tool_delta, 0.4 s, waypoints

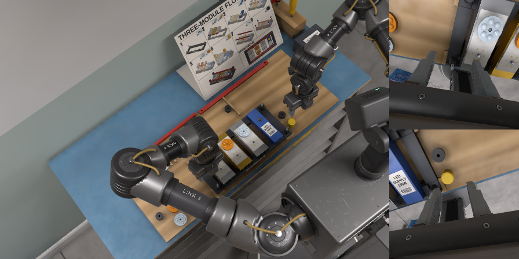R 248 1385 733, 0 100 0, 85 0 53, 41. L -74 1378 505, 0 100 0, 78 0 63, 57. Base. Camera 1499, -8 90 43, 100 9 0

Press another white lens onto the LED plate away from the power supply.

R500500500 L464357523501500500500 B500500500
